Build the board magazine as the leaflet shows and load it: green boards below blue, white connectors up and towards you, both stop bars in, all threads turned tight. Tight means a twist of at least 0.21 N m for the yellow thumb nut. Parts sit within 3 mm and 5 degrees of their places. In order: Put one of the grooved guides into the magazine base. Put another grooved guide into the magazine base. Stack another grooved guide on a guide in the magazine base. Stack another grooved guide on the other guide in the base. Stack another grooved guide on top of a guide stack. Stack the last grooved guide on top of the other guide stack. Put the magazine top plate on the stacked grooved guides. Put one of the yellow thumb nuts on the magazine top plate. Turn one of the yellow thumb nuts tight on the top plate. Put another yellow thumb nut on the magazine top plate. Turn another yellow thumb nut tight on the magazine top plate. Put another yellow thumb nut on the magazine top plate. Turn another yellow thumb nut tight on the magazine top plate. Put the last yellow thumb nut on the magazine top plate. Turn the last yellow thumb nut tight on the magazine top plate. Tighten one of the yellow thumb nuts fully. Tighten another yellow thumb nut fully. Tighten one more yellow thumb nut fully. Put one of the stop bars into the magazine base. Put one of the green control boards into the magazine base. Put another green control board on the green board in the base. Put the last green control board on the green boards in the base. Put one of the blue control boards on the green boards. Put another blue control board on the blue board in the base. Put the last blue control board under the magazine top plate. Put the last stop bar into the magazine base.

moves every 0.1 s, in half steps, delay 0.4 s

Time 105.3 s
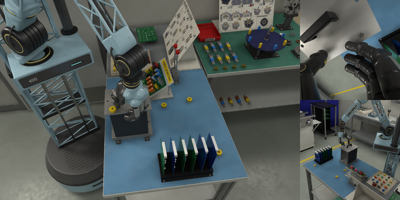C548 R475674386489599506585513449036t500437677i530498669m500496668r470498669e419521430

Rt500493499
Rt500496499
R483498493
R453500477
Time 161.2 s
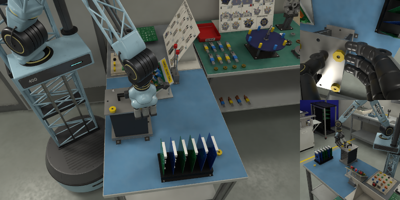C548 R486675390497599515521515403039t500435676i530497669m500497668r470497668e425524431

Rt500524500m500496496
Rt500523500m500489492
Rt500519500
Rt500519499m500490494
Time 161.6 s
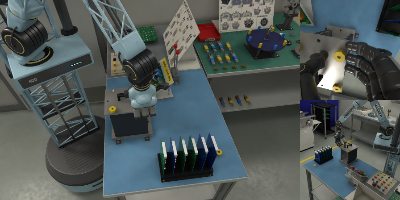C548 R486675390497599515520516403040t500435676i530497669m500498669r470497668e425524432

Rt500520498
Rt500520498
R500502497
Rm500488492
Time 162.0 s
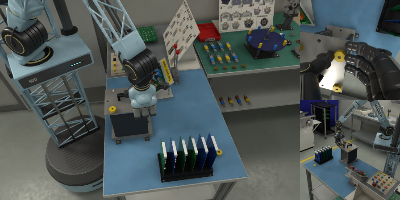C548 R486675390497599516520516403022t500452677i530497669m500497667r470497668e425524432

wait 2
R496502495498514499500
R493502495497528500500
R491502496496536499500
R491502496497536500500
R491504496498536499500
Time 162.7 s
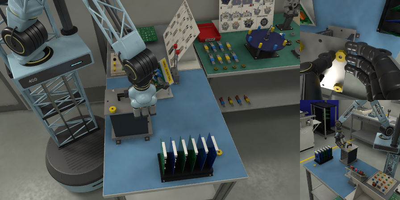C548 R486675391497599517519517403021t500454677i530497669m500499668r470497668e425524431

R491504496498536499500
R490504497497538500500
R491504499497538500500
R491504499497538500500
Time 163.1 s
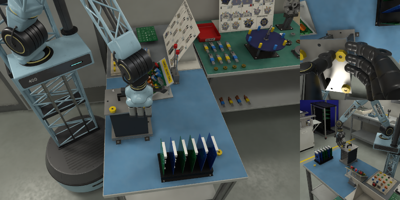C548 R485674390501599517496517401021t500455677i530497669m500499668r470497668e424523433

R490504500497538500500
R490504500497538500500
R490504500497536500500
R489504502499536502500
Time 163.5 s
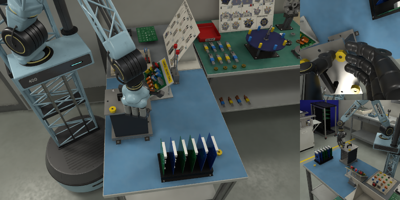C548 R483674391505599516471517406021t500455677i530497669m500499668r470497668e423522434

R489504502499538502500
R490504503499538502500
R490504503497536500500
R494504501498524503500
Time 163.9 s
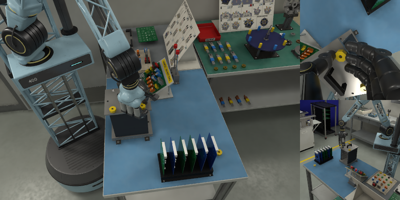C548 R482674391509599514449517416021t500455677i530497669m500499668r470497668e421520437

R496504499498512503500
R497504498499504502500
hold
hold
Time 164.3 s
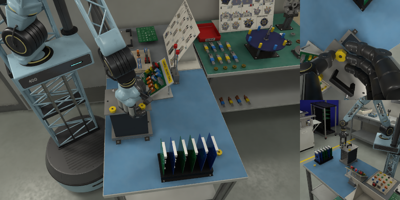C548 R481674392513599512430517430021t500454677i530497669m500499668r470497668e420519439

Rt500491499m500498501
Rt500477499m500497502
Rt500477498m500495501
Rt500477497
Rt500488499m500497499
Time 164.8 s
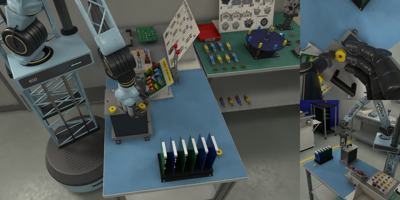C548 R481674392512599511429517431021t500454677i530497669m500499668r470497668e420519440

Rt500498500m500498497
Rt500503501m500500497
Rt500504501m500502498
Rt500503501m500502498
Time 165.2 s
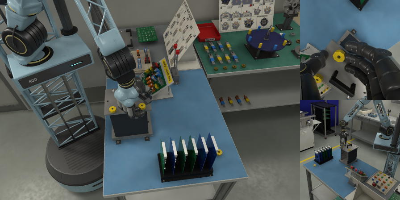C548 R480675392512599511429516432041t500433676i530497669m500497670r470497668e420519440

hold
Rm500499499
Rm500497501
R498496499m500494500
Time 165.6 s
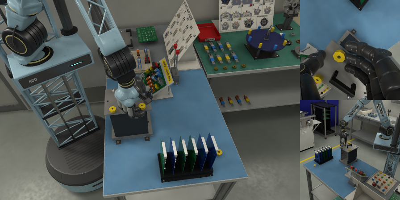C548 R480675392512599511428516432045t500430676i530497669m500499669r470497668e420519440

R495478497m500494500
R493456495m500494500
R495428497
R496412495t500502499m500501500
R498418499m500504500
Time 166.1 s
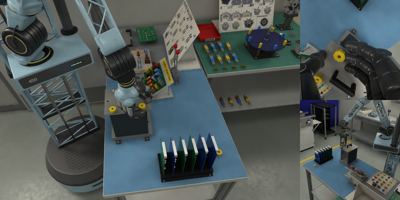C548 R480674392512599511428516432043t500432677i530497669m500498669r470497668e420519440

R498440499t500503499
R500468500
Rm500502500
Rm500501500
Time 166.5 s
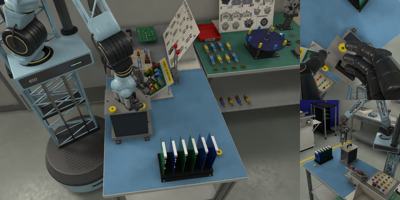C548 R479660391512599510428516432038t500433676i530497669m500494669r470497668e411514444

hold
hold
B501500496
B503500488
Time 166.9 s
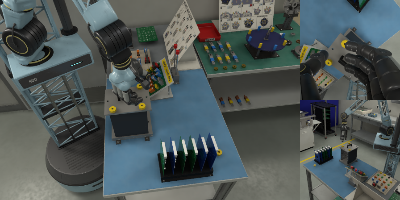C548 R479654391512599511429516432039t500435676i530497669m500497669r470497668e406512446

B505500477
B507500467
R500500497 B509500459
R500500497 B511499451
B512499443
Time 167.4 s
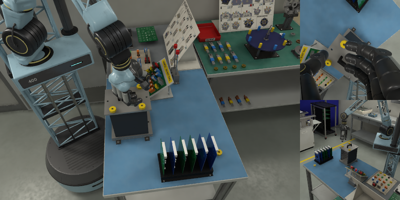C548 R478654389512599510428516433039t500435676i530497669m500498669r470497668e406512445

R497500498 B514499436
B515499431
R498500499 B516499425
B517499421
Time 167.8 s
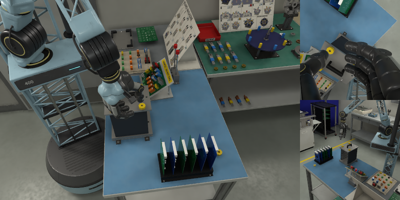C548 R470654373513599509421516441039t500435676i530497669m500498669r470497668e405512436

B518499418
R498500499500502500500 B519498416
B519498415
B519498416
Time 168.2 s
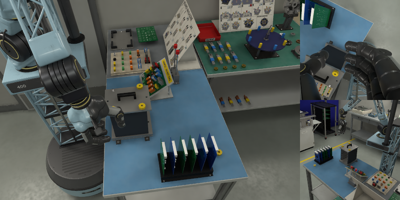C548 R452654347514599507411516457039t500435676i530497669m500498669r470497668e400512421

B518498419
B517499422
B516499426
B516499430
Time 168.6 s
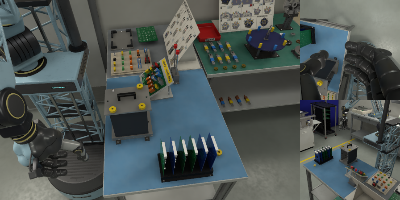C548 R423654320516599503403516479039t500435676i530497669m500498669r470497668e390512404

B515499436
R502500501 B513499444
B511499452
B509499460
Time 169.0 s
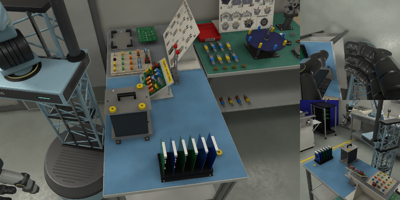C548 R391654301516599500401516501039t500435676i530497669m500498669r470497668e377512391

B507499469
B505499478
R502498501500498500500 B503500488
R504498501 B502500498
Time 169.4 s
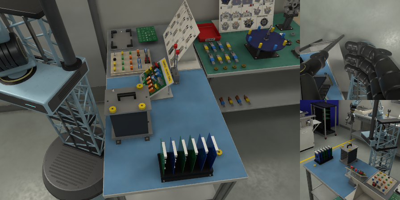C548 R365654292516599497403516517039t500435676i530497669m500498669r470497668e366512383

B504500508
B508500517
B514500527
B519500536
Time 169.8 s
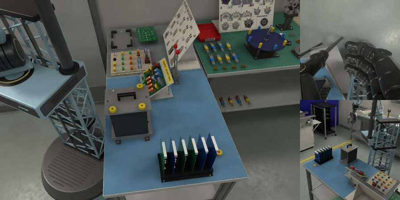C548 R353654290516599496404516524039t500435676i530497669m500498669r470497668e360512381

R501500498 B524501545
R503500500 B529501553
B533501560
B536502566
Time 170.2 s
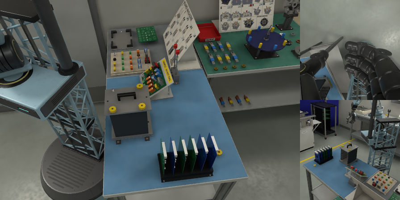C548 R359654287516599497403516519039t500435676i530497669m500498669r470497668e362512378

B539502573
R503500502 B541503576
B543503579
B544503580
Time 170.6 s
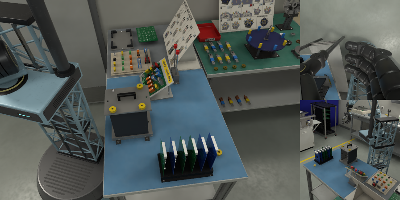C548 R377654279516599499401516506039t500435676i530497669m500498669r470497668e367512370

B545503581
B545503582
B544503580
B542503577
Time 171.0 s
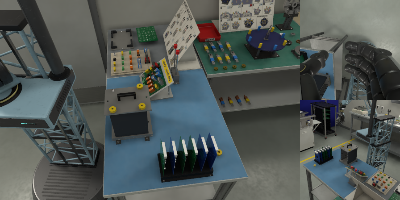C548 R406654273516599502403516484039t500435676i530497669m500498669r470497668e377512359

R500500500 B540503574
B537503568
B534502562
B531502554
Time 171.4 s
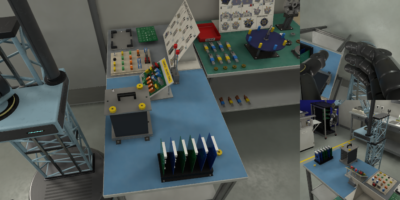C548 R437654272515599506409516463039t500435676i530497669m500498669r470497668e389512349

B527502547
R498500499 B522501539
B517501530
R497498498 B512501521
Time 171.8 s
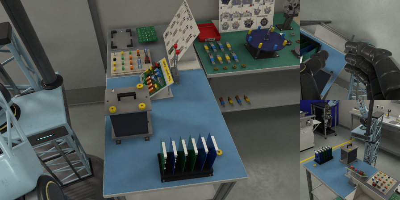C548 R464654277513599509418516445039t500435676i530497669m500498669r470497668e402512344

B506501512
R498498499
hold
hold
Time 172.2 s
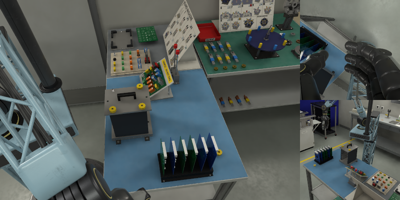C548 R479654283512599510425516436039t500435676i530497669m500498669r470497668e410512341

hold
R520506517 B500500500
R543512536
R573520559
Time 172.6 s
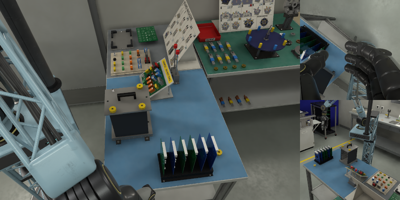C548 R482653284512599510426516434039t500435676i530497669m500498669r470497668e411512341

R592522570
R601524576
R605524574
R607526573
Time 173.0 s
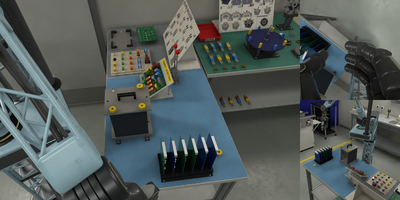C548 R486655287512599511426516435039t500435676i530497669m500498669r470497668e413513342

R607524571
R608524569501490498500
R609526567501478498500e571548521
R610528566501452498500
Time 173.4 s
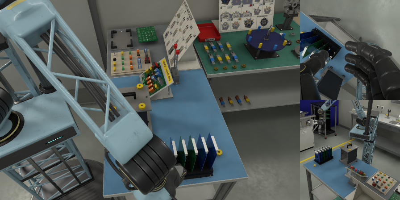C548 R506660301512599510426516434039t500435676i530497669m500498669r470497668e425518346

R612530567502430497500
R610532563502418497500
R607536563502414497500
R606542568502414497500
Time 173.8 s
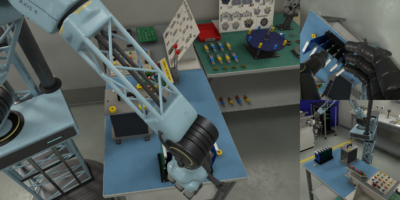C548 R528665316510599512431516429039t500435676i530497669m500498669r470497668e439527351

R604548568502416497500
R593552563502420497500
R583556563503424500500
R573560564503428500500
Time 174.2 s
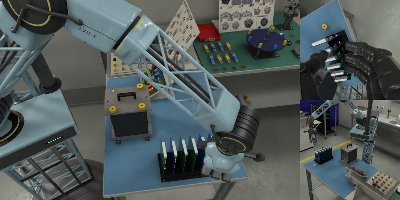C548 R550671329503599516477516404039t500435676i530497669m500498669r470497668e455541349

R565568563501430498500
R554574562501428498500
R543584564501426498500
R531588561503430500500
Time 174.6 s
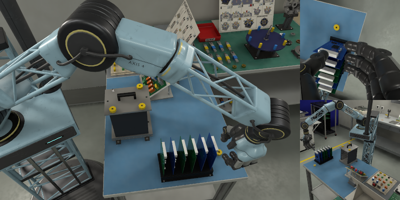C548 R570682343493598516534518408039t500435676i530497669m500498669r470497668e471563348

R519576550503442500500
R507552532501460498500
R500524517500480497500
hold
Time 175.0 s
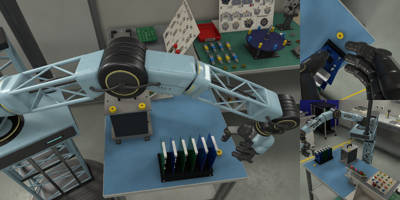C548 R581697356485598511575519437039t500435676i530497669m500498669r470497668e483588352

hold
hold
R490520503t500499500
R484544508
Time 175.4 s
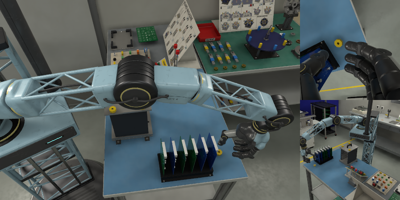C548 R583709363482598507591519463039t500435676i530497669m500498669r470497668e487602357

R478566511502498501500
R478570511
R477564508
R481550509
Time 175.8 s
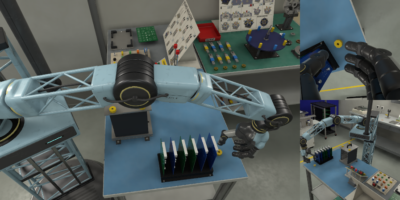C548 R583710364483598507591519463039t500435676i530497669m500498669r470497668e486602357

R485532507
R488520504
R494508501
R497502500
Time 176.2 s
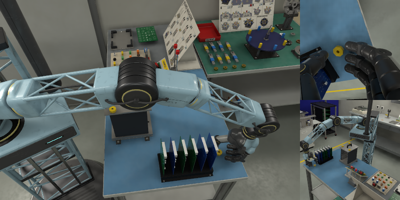C548 R579723366482598507591520464040t500435676i530497669m500498669r470497668e487605358

Ri500501500r500501500
Rm500501501r500501501
Rt500509501
Rm500498498
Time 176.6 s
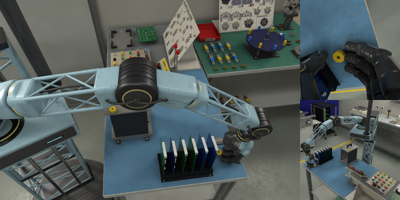C548 R577728367482598507591519464039t500435676i530497668m500498668r470497668e487605358

Rt500509500m500497498r500501501
Rt500509500
Rt500509500m500499499
Rt500509500
Rt500509499m500501500
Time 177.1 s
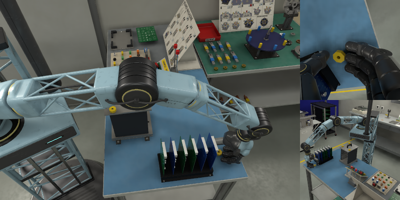C548 R576728367482598507591519464034t500440676i530498668m500498668r470498669e487605358

Rt500509499
Rt500509499
Rt500509499m500496499
Rm500496499r500501501
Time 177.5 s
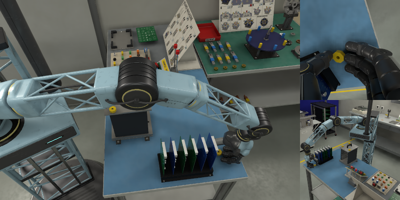C548 R576728367482598507591519464024t500448676i530498668m500496667r470498669e487605358

Rt500509499
Rm500496498
R501500498
R504494498
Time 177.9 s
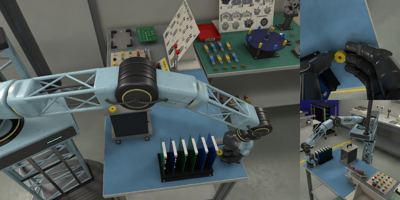C548 R576728367482598507591520464023t500453676i530498668m500499668r470498669e487605358

R508484496t500507500r500500499
R512466494t500508499
R517448490t500508499
R526422487t500509499
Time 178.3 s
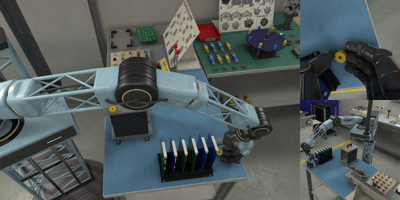C548 R576728367482598507591520464022t500454676i530498668m500500669r470498669e487605358

R533402484
R528382488r500500501
R512378496
R488386511
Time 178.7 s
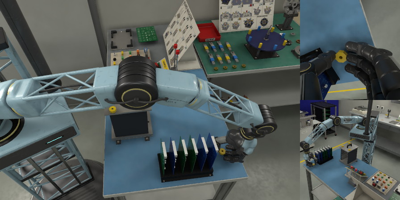C548 R579722366482598507591519464023t500455676i530498668m500501670r470498668e487604358

R465400519e468398517
R445414525e458384517
R431426525
R424436525
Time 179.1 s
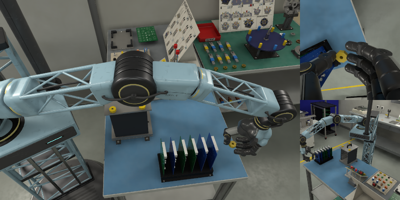C548 R584700364482598507591519464022t500456676i530498668m500502670r470498669e485597356

R414442525499496502500
R403446527499492502500
R391448526499470502500
R385450524502446501500
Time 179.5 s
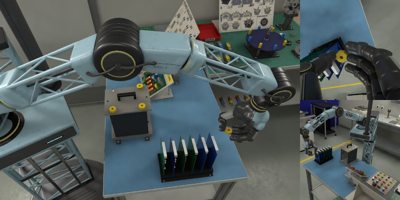C548 R574682368483598507591519464022t500456676i530498668m500502670r470498669e477574359

R381454523500432503500
R377458521499426502500
R376462520499424502500
R375464522500426503500
